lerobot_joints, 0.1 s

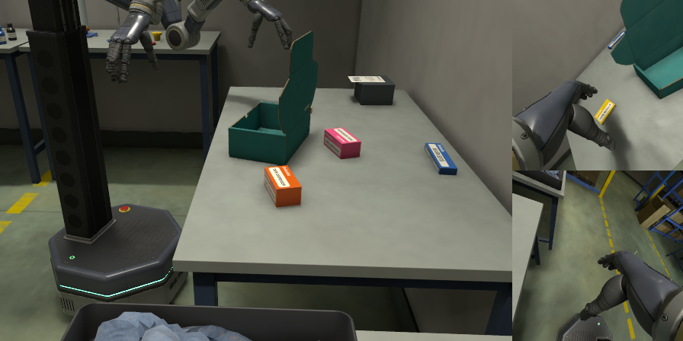R joints -57 64 82 117 -92 -82 50, 366 -326 1009, 10 1 -100, -25 -97 -4, 96, tips 15 -12 123, 21 106 124, 4 106 125, -13 107 122, -28 104 102. L joints -12 39 -3 91 -3 -91 11, 583 82 1013, 4 -5 -100, -100 6 -4, 96, tips 15 12 123, 21 -106 124, 4 -106 125, -13 -107 122, -28 -104 102. Torso joints 632. Base. Camera 972 -1351 1299, -26 86 -44, 96 29 1
{"right_j1.pos": -57.1, "right_j2.pos": 63.7, "right_j3.pos": 81.7, "right_j4.pos": 117.0, "right_j5.pos": -92.4, "right_j6.pos": -81.8, "right_j7.pos": 49.8, "right_grip.pos": 100, "right_thumb_x.pos": 14.9, "right_thumb_y.pos": -12.0, "right_thumb_z.pos": 123.1, "right_index_x.pos": 21.1, "right_index_y.pos": 105.6, "right_index_z.pos": 124.2, "right_middle_x.pos": 3.9, "right_middle_y.pos": 106.3, "right_middle_z.pos": 125.3, "right_ring_x.pos": -12.6, "right_ring_y.pos": 106.7, "right_ring_z.pos": 121.6, "right_little_x.pos": -28.1, "right_little_y.pos": 104.3, "right_little_z.pos": 102.2, "left_j1.pos": -12.0, "left_j2.pos": 39.3, "left_j3.pos": -3.2, "left_j4.pos": 90.6, "left_j5.pos": -3.5, "left_j6.pos": -90.6, "left_j7.pos": 11.5, "left_grip.pos": 100, "left_thumb_x.pos": 15.0, "left_thumb_y.pos": 11.9, "left_thumb_z.pos": 123.1, "left_index_x.pos": 21.1, "left_index_y.pos": -105.6, "left_index_z.pos": 124.2, "left_middle_x.pos": 4.0, "left_middle_y.pos": -106.2, "left_middle_z.pos": 125.3, "left_ring_x.pos": -12.6, "left_ring_y.pos": -106.9, "left_ring_z.pos": 121.5, "left_little_x.pos": -28.2, "left_little_y.pos": -104.3, "left_little_z.pos": 102.2, "t1.pos": 632.2, "forward.pos": 0.0, "left.pos": 0.0, "turn_left.pos": 0.0}

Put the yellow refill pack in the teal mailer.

{"right_j1.pos": -54.7, "right_j2.pos": 62.5, "right_j3.pos": 79.0, "right_j4.pos": 116.1, "right_j5.pos": -89.2, "right_j6.pos": -81.6, "right_j7.pos": 47.0, "right_grip.pos": 100, "right_thumb_x.pos": 14.9, "right_thumb_y.pos": -12.0, "right_thumb_z.pos": 123.1, "right_index_x.pos": 21.1, "right_index_y.pos": 105.6, "right_index_z.pos": 124.2, "right_middle_x.pos": 3.9, "right_middle_y.pos": 106.3, "right_middle_z.pos": 125.3, "right_ring_x.pos": -12.6, "right_ring_y.pos": 106.7, "right_ring_z.pos": 121.6, "right_little_x.pos": -28.1, "right_little_y.pos": 104.3, "right_little_z.pos": 102.2, "left_j1.pos": -12.0, "left_j2.pos": 39.4, "left_j3.pos": -3.2, "left_j4.pos": 90.6, "left_j5.pos": -3.5, "left_j6.pos": -90.6, "left_j7.pos": 11.5, "left_grip.pos": 100, "left_thumb_x.pos": 15.0, "left_thumb_y.pos": 11.9, "left_thumb_z.pos": 123.1, "left_index_x.pos": 21.1, "left_index_y.pos": -105.6, "left_index_z.pos": 124.2, "left_middle_x.pos": 4.0, "left_middle_y.pos": -106.2, "left_middle_z.pos": 125.3, "left_ring_x.pos": -12.6, "left_ring_y.pos": -106.9, "left_ring_z.pos": 121.5, "left_little_x.pos": -28.2, "left_little_y.pos": -104.3, "left_little_z.pos": 102.2, "t1.pos": 632.2, "forward.pos": 0.0, "left.pos": 0.0, "turn_left.pos": 0.0}
